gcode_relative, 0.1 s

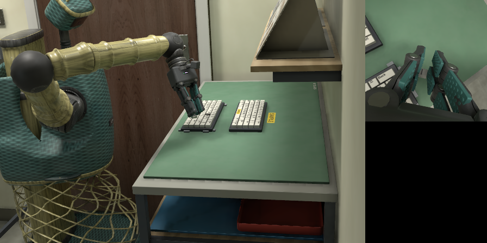R 611 -407 106, 34 -43 -84, -78 -63 0, 15. Base. Camera 805 -1936 600, -14 93 -33, 99 13 -7

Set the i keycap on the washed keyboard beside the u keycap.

G91 G1 X5.5 Y26.2 Z-0.7 A0.0 B-0.1 C6.9 S9.7
